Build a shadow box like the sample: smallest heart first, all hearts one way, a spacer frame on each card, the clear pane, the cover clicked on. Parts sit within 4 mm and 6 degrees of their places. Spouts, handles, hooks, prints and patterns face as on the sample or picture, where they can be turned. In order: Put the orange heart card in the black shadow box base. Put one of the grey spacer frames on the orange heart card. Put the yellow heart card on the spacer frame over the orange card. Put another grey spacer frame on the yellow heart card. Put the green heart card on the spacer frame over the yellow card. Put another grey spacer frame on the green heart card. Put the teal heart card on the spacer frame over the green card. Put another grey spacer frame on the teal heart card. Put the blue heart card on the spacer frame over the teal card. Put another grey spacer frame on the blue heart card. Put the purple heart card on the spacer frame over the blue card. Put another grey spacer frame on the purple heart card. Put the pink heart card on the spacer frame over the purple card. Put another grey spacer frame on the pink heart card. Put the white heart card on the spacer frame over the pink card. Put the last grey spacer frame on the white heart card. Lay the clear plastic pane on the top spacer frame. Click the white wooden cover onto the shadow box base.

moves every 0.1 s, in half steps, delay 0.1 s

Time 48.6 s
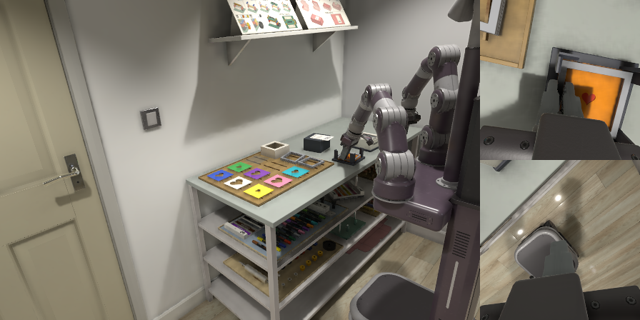C521 R693633623498600510598500522000e693531565 L619652623477594524571499571008e627560551

hold
L499498497500500500510
L499498497500500500509
hold
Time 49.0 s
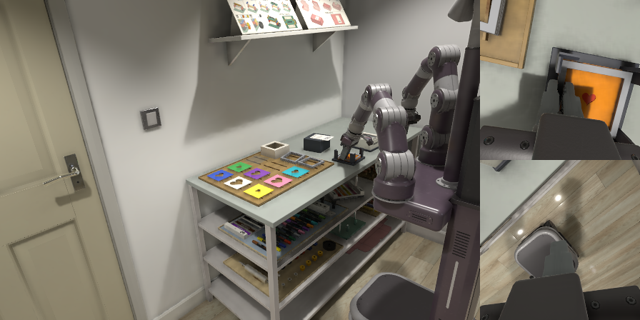C521 R693633623498600510598500522000e693531565 L619652623477594524571499571018e627560551

hold
hold
hold
hold
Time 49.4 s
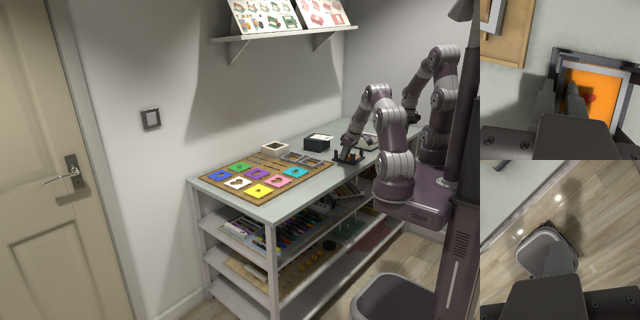C521 R693633623498600510598500522000e693531565 L619652623477594524571499571017e627560551

hold
L501484498
L501466498
L499442497
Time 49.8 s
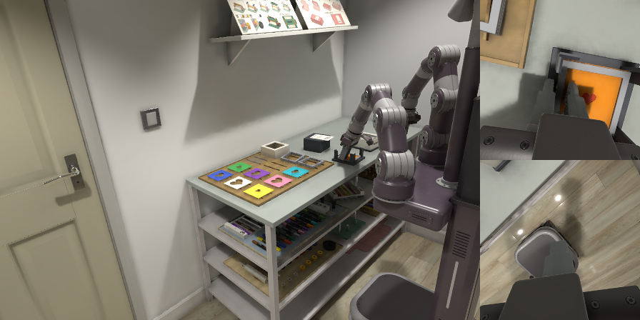C521 R693633623498600510598500522000e693531565 L619650623477594524571499571017e627559551

L497430498
L486440491
L473462483
L446484466
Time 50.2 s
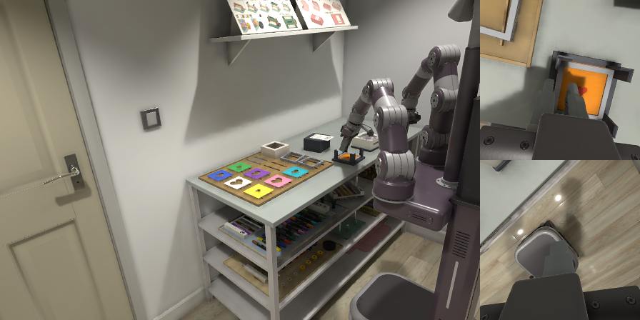C521 R693633623498600510598500522000e693531565 L618639623477594524571499571017e627554547

L423498454
L408504447
L403508441497502501500
L401506440
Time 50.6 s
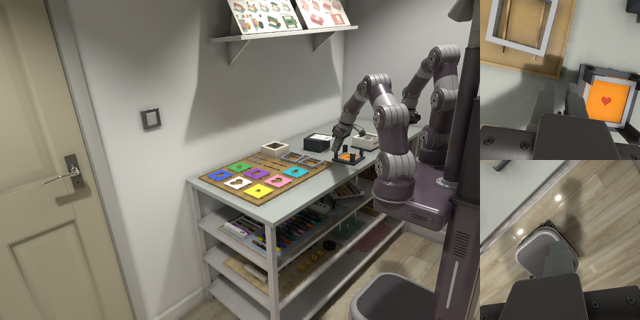C521 R693633623498600510598500522000e693531565 L604638615477594524571499571017e620549541

L401506440499502502500
L400506442
L399508439501500503500
L401508440
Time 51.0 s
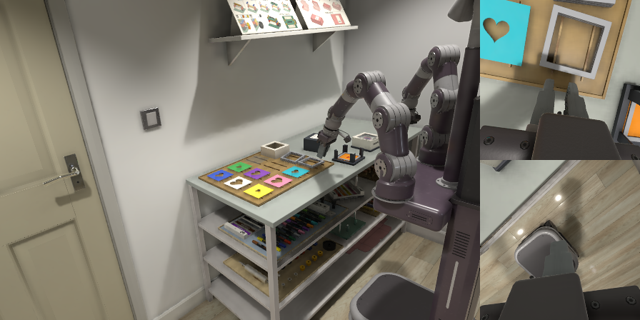C521 R693633623498600510598500522000e693531565 L583640603477594524572499569017e611546534

L401506443502500504500
L401508443502502504500
L402508441502502504500
L404506442502500504500
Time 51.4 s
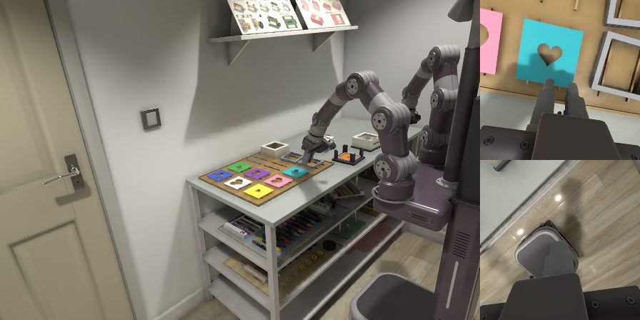C521 R693633623498600510598500522000e693531565 L561642589476594526573499569017e600544527

L404506442502500504500
L401506443502500504500
L401508443503500507500
L400508442503500507500
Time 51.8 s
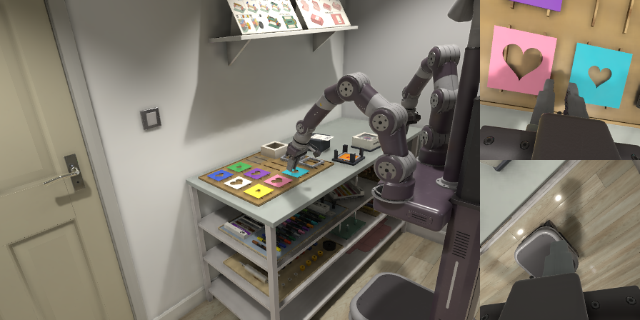C521 R693633623498600510598500522000e693531565 L543643579475593528573499568017e593545524

L401506440504502505500
L401506440506502506500
L402508441505500508500
L411508446505500508500
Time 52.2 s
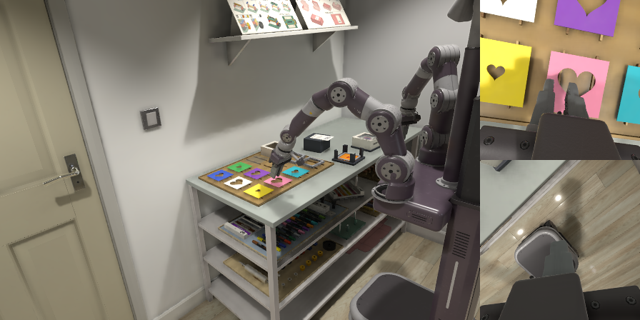C521 R693633623498600510598500522000e693531565 L521645566472591532574499567017e581550517

L424504455504500505500
L443502466504500505500
L460502477
R503498499 L476500485
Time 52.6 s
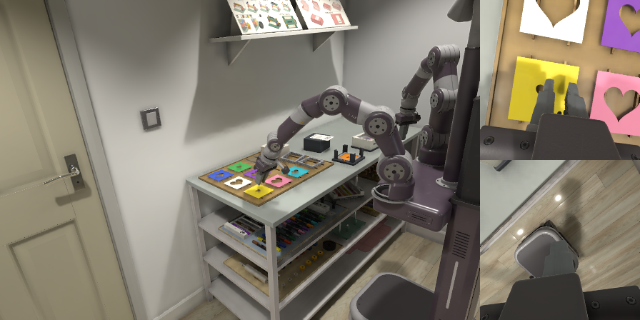C521 R693633623498600510598500522000e693531565 L507646558470589534574499567017e575553514

L486498491
L493498496
hold
hold
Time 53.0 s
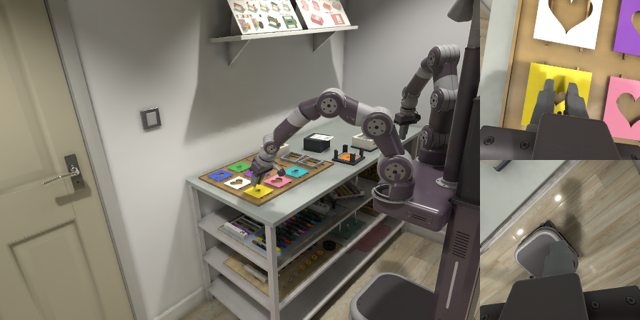C521 R693633623498600510598500522000e693531565 L503646556469589535574500567017e573555513

hold
hold
hold
L503498499
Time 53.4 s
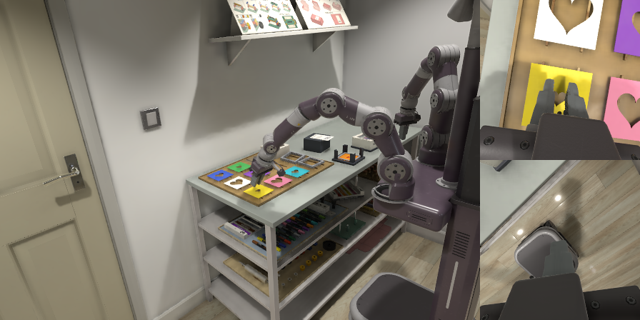C521 R693633623498600510598500522000e693531565 L503646556469588535574500567017e573555514

hold
hold
hold
L504502498502500501482
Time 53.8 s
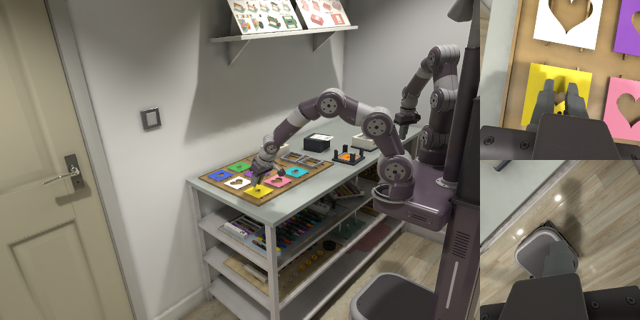C521 R693633623498600510598500522000e693531565 L503646556469588535574500567017e573555514

L507506497
L506510494
L505510496
L505512496
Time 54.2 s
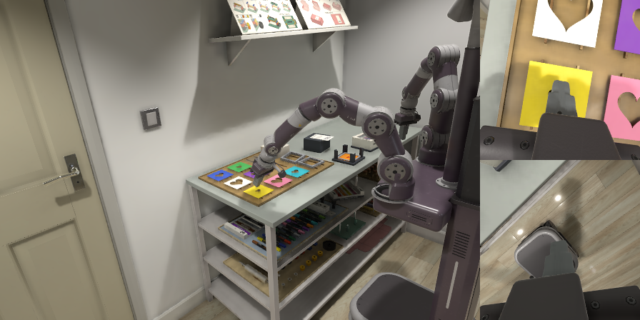C521 R693633623498600510598500522000e693531565 L504648556468588535574500567000e573555513

L504512498
L503512499
L501512498
L501510498
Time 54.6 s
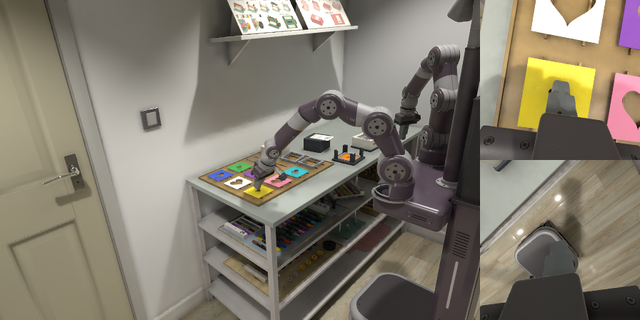C521 R693633623498600510598500522000e693531565 L505651555468588535574500567000e572557514

L501508498
hold
L503500499
hold
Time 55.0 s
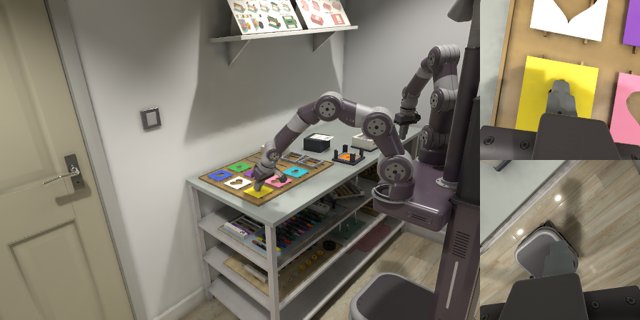C521 R693633623498600510598500522000e693531565 L505653555468588535574500567000e572558514

hold
hold
L501498498500500500510
L501498498500500500509
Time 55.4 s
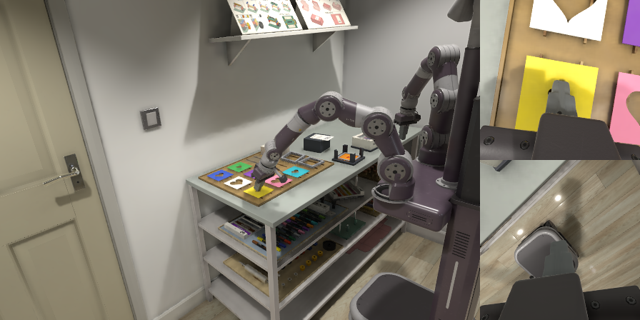C521 R693633623498600510598500522000e693531565 L505653555468588535574500567000e572558514

hold
hold
hold
hold
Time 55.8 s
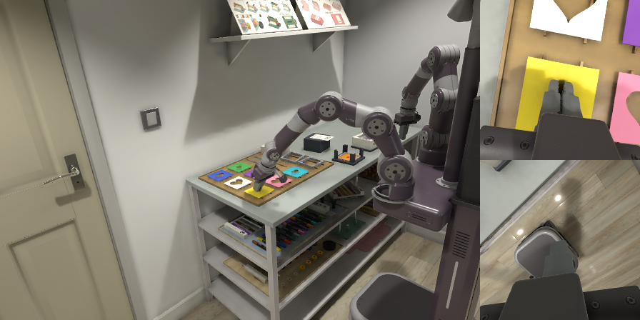C521 R693633623498600510598500522000e693531565 L505653555468588535574500567006e572558514

L502488501
L508476503
L526468514497500498500
L551470528496498495500
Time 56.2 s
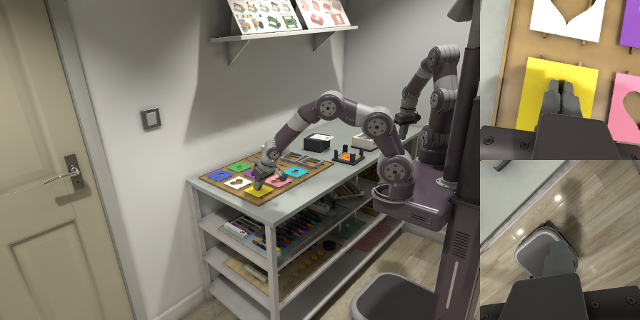C521 R693633623498600510598500522000e693531565 L505651556468588535574500567006e573556514

L575476542493498493500
L592482553491500492500
L600486558491500492500
L600486558493500493500
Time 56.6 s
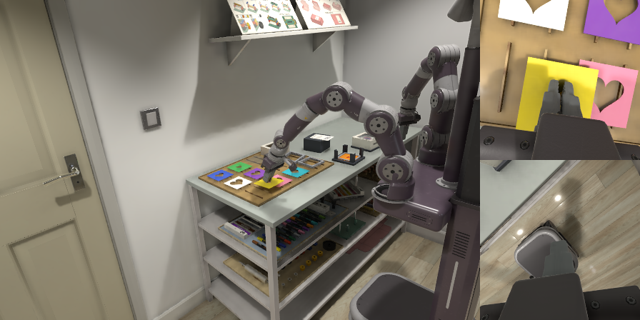C521 R693633623498600510598500522000e693531565 L521646565472591530574500568006e583548519

L601488557494500494500
L601488557497500493500
L601488557497498493500
L600488556496500495500
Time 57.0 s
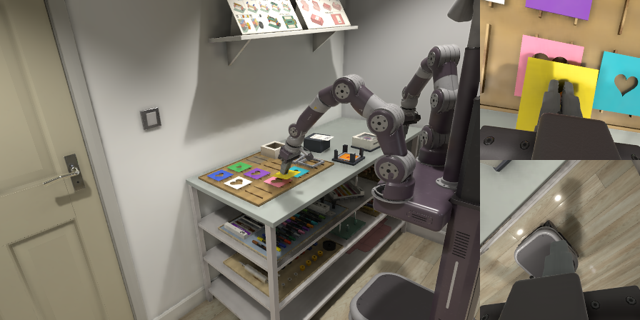C521 R693633623498600510598500522000e693531565 L539644576475593526573500568006e591546523

L600488556498500496500
L600488556
L600488556
L599490553
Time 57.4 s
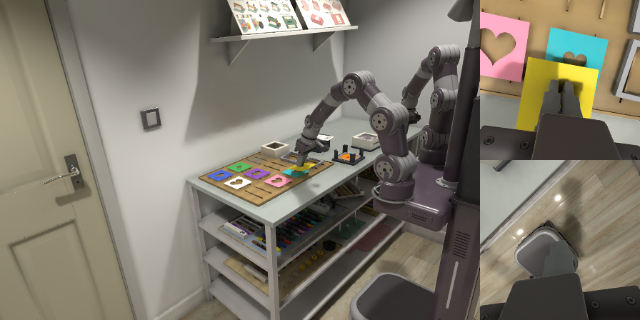C521 R693633623498600510598500522000e693531565 L559641588477594524572501569006e601544527

L599488553501500498500
L598488555503498499500
L600488556503498502500
L601490557503500502500
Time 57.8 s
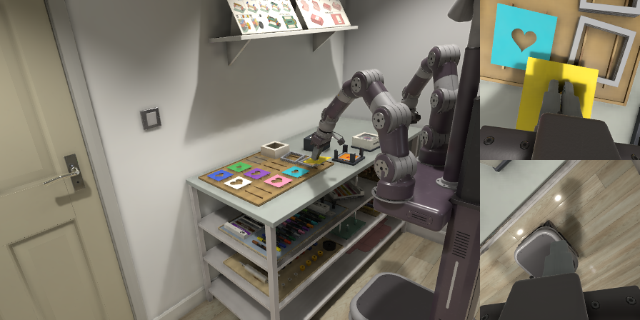C521 R693633623498600510598500522000e693531565 L579639599476594524572500570006e610544532

L601490557505500503500
L601490557507500504500
L602492555508500505500
L601496554508500505500
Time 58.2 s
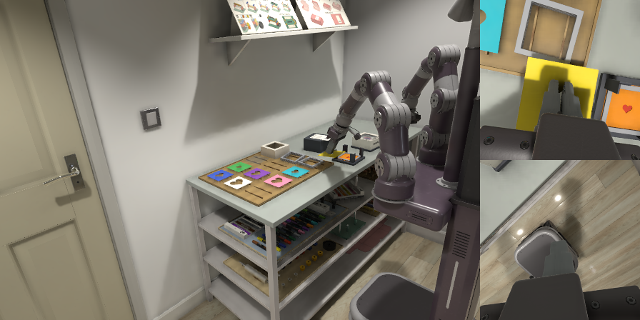C521 R693633623498600510598500522000e693531565 L600637611473592526571501570006e619547537

L589498549508500505500
L577498544508500505500
L558498532507500504500
L541500521505500503500
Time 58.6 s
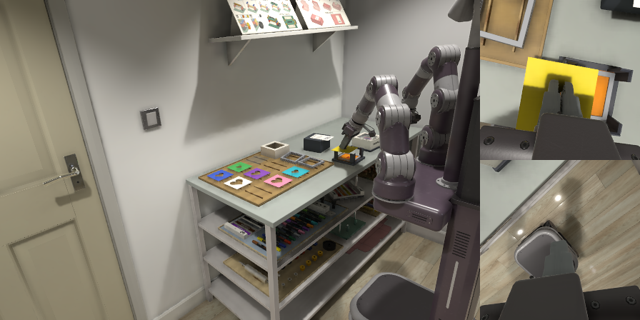C521 R693633623498600510598500522000e693531565 L619636622468590531571501571006e629552543

L526500512
L515498507503502499500
hold
L501498498
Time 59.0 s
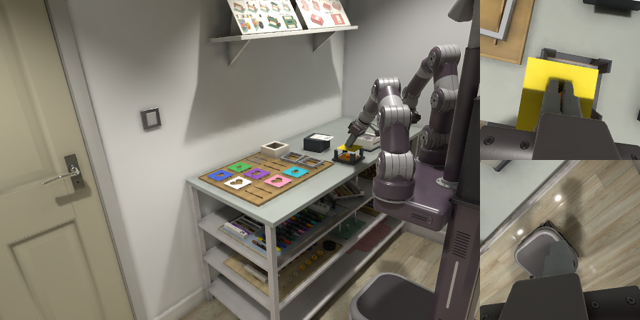C521 R693633623498600510598500522000e693531564 L625636625467588533571500571006e633554546

hold
hold
hold
hold
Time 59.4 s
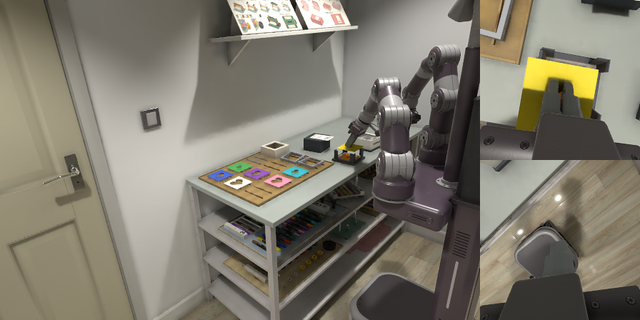C521 R693633623498600510598500522000e693531565 L625636625467588533571500570006e633554545

hold
L497498498
hold
hold
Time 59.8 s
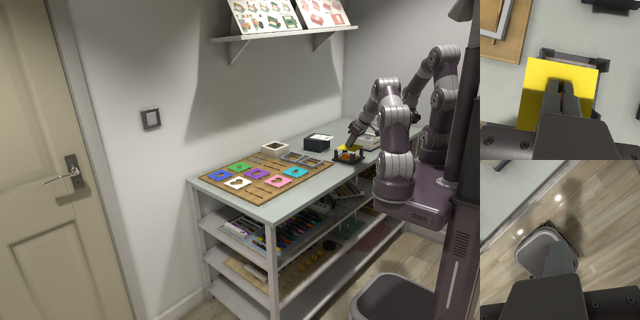C521 R693633623498600510598500522000e693531565 L625636625467588533571500570006e633554545

hold
hold
hold
hold
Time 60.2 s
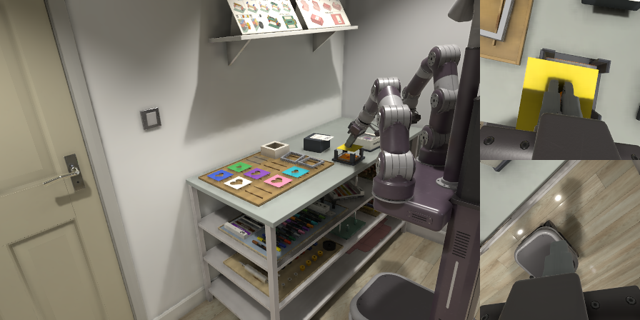C521 R693633623498600510598500522000e693531565 L625636625467588533571500570006e632554545

L501500510
L504504524499498502500
L503512528
L504520524
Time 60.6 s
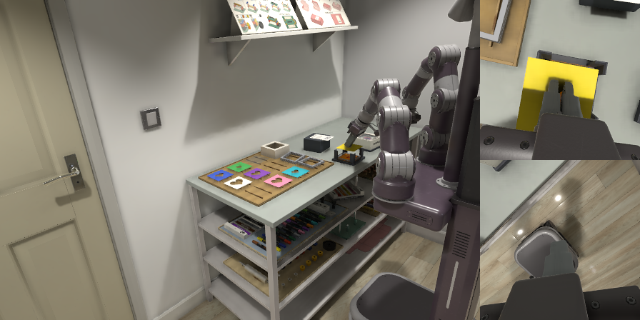C521 R693633623498600510598500522000e693531564 L625637629466588533571501571006e633558549

L501524513
L501526503
L500532500
L501540498
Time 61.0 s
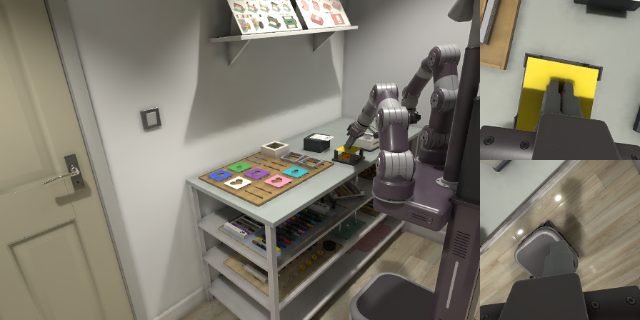C521 R693633623498600510598500522000e693531564 L626642631466588532570501571006e634561552

L499538497
L499530497
L499518497
L499510497
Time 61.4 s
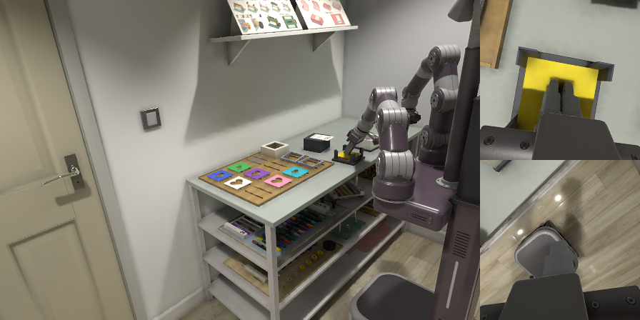C521 R693633623498600510598500522000e693531564 L626650632466588533571501571006e634564554

L499504497
hold
hold
hold
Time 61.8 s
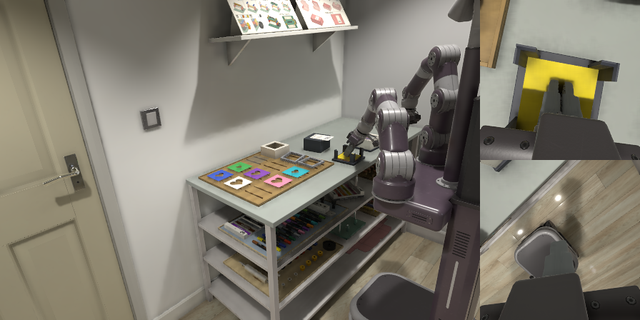C521 R693633623498600510598500522000e693531564 L626651632466588533570501571006e634565554

L501498498500498500495
hold
hold
hold
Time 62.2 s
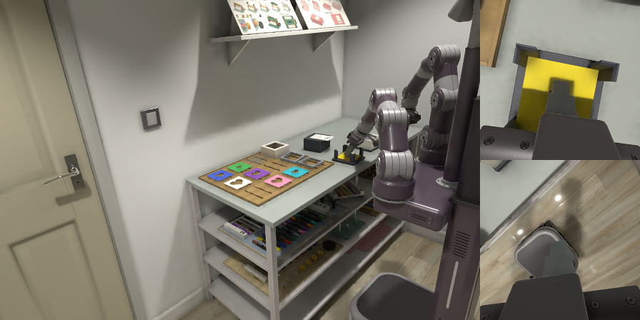C521 R693633623498600510598500522000e693531564 L626651632466588532570501572000e634565554

hold
hold
L499482497
L499466497
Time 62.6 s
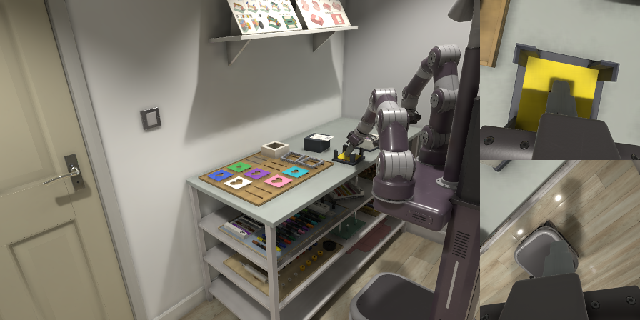C521 R693633623498600510598500522000e693531564 L626651632466588532570501572000e634565554

L499446497
L497438498
L487444494
L471462489498502499500
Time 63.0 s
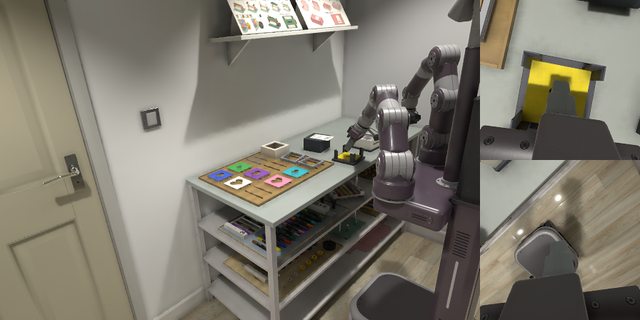C521 R693633623498600510598500522000e693531564 L626642631466588532570501571000e634561552

L443478481498502496500
L417492474496504495500
L400500468494504494500
L396506465494504494500
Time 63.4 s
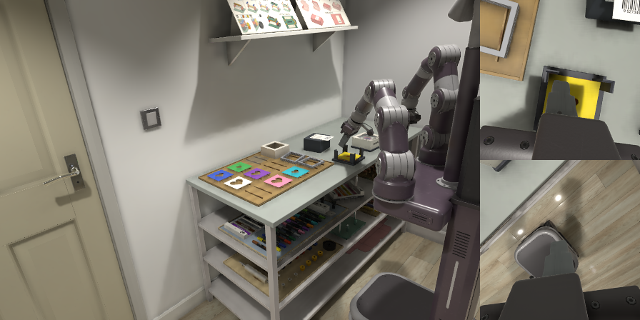C521 R693633623498600510598500522000e693531564 L612637627469590531572500570000e625554547

L395510464494504494500
L395514464493504496500
L394516466493502496500
L397516468495502497500
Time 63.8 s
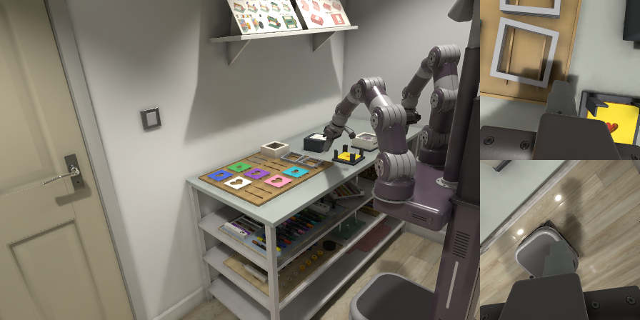C521 R693633623498600510598500522000e693531565 L590640620474592528574500567000e613553544

L406516469496502495500
R499498497 L421512471495504497500
L440508479497502498500
L457506485498502499500
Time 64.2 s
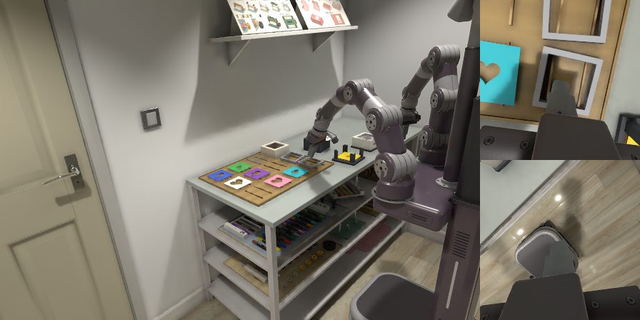C521 R693633623498600510598500522000e693531565 L572643615478594526575500566000e604554544

L473504490
L484500492
L492498495
hold
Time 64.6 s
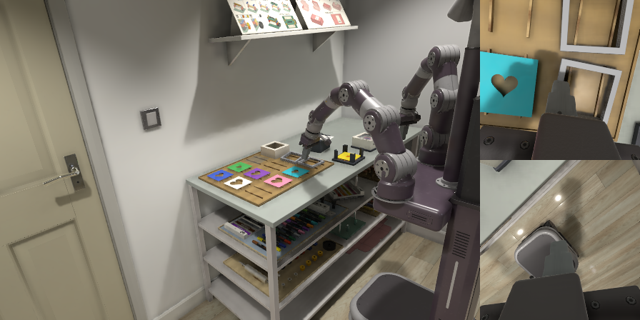C521 R693633623498600510598500522000e693531565 L567644613479594525576500565000e601554543

L499498497498500499500
hold
hold
L502504501502500501520
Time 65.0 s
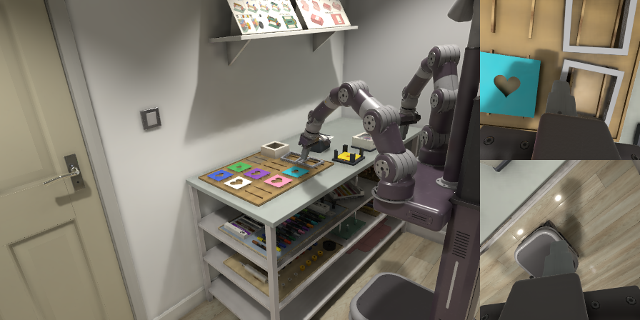C521 R693633623498600510598500522000e693531565 L567644613479595524576500565000e601555544

L503510502502502501500
L504514500
L503516499500502500500
L501518498
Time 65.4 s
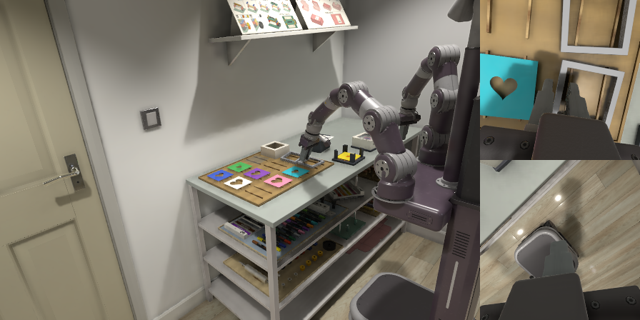C521 R693633623498600510598500522000e693531565 L567646614479594525576500564020e601555544

L501516498
L501512498
L499510497
hold
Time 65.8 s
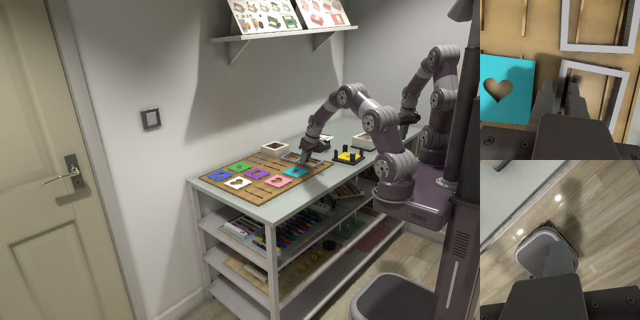C521 R693633623498600510598500522000e693531565 L567650614479594525577500564020e601557546

hold
L501498498
hold
hold
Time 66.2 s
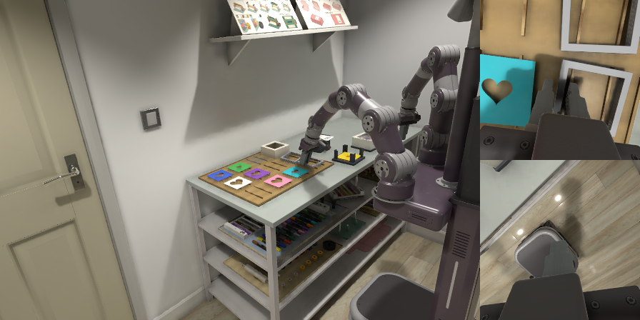C521 R693633623498600510598500522000e693531565 L567651614479594525577500564020e601558546

hold
L499498497500500500488
hold
hold
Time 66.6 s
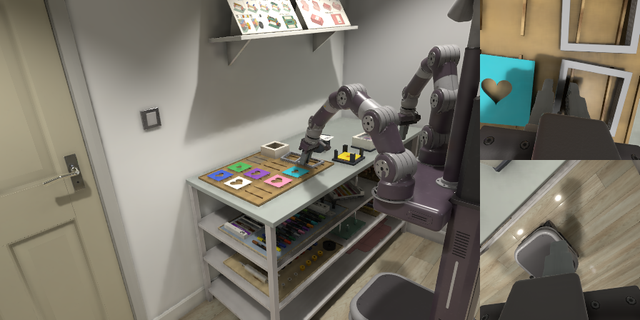C521 R693633623498600510598500522000e693531565 L567651614479594525577500564014e601558546

hold
hold
L501498498500500500497
L501498498500500500507
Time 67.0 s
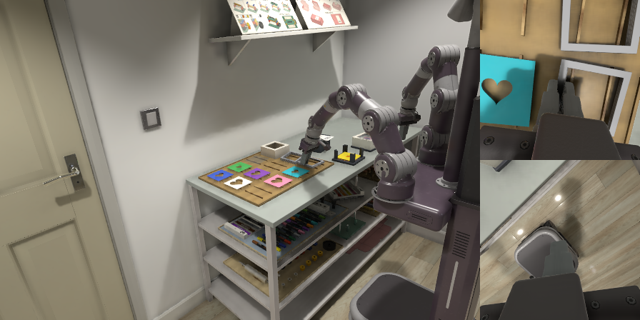C521 R693633623498600510598500522000e693531565 L567651614479595525577500564008e601558546

L501494498
L499488497
L499476497
L499470497
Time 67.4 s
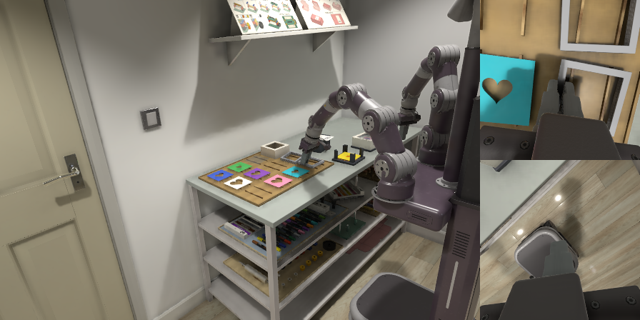C521 R693633623498600510598500522000e693531565 L567650614479595525577500564008e601557546

L501478498
hold
hold
hold
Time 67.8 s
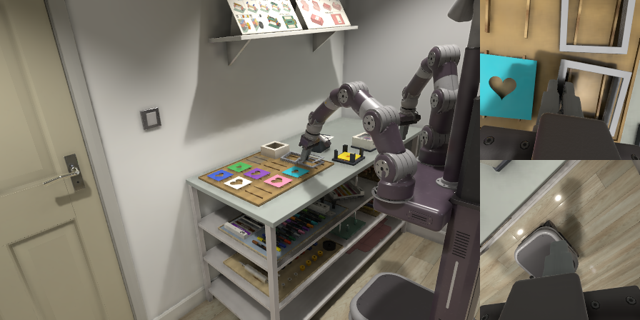C521 R693633623498600510598500522000e693531565 L567646614479595525577500564008e601555544

L499498497
hold
hold
L510490499
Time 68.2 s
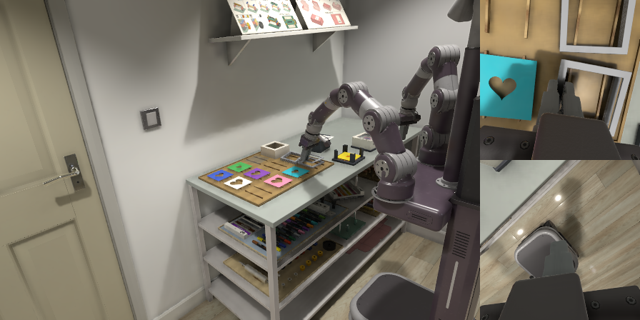C521 R693633623498600510598500522000e693531565 L567646614479595525577500564008e601555544

L523480501
L548468502502498501500
L572462505502496501500
L589466504500494500500
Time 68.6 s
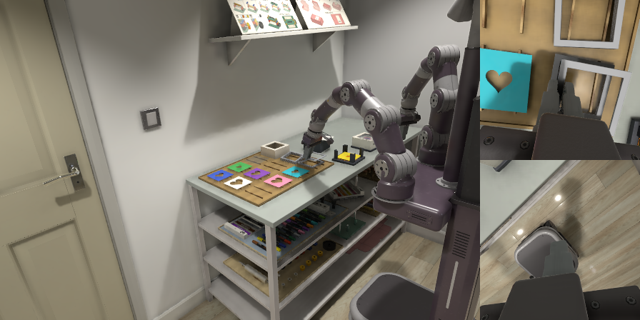C521 R693633623498600510598500522000e693531565 L572642614478594525576500565008e604553543

L597476507498494499500
L603484508499494497500
L604490507501494498500
L596494506
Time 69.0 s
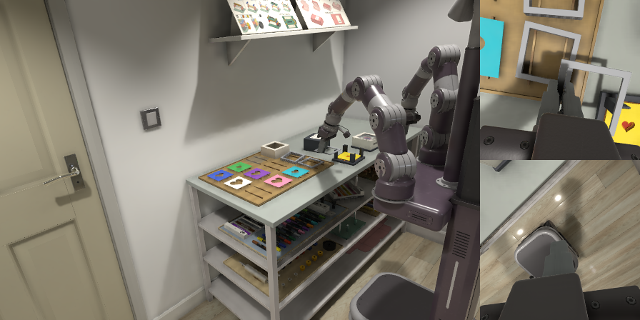C521 R693633623498600510598500522000e693531565 L592637616477594524573500568008e614550542

L582498505500496500500
L562500503
L541498502499498497500
L526498500
